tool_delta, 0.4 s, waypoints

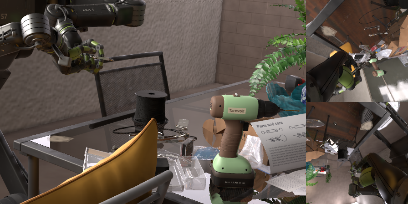R -160 230 1398, 69 -6 72, -33 86 39, 13, tips 15 27 124, 15 67 126, 7 44 74, -10 40 66, -22 39 60. L -126 240 1439, 81 -3 -58, 5 -99 12, 0, tips 19 -36 107, 19 -53 108, 6 -45 62, -10 -43 56, -22 -41 51. Camera 481, 2 24 97, 100 -7 0

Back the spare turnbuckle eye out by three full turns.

R500501503500500500499t500500500i500500499m500500500r500501499l500501500 L500500500500500500501t499490495i503512491m500500500r500500500l501500500
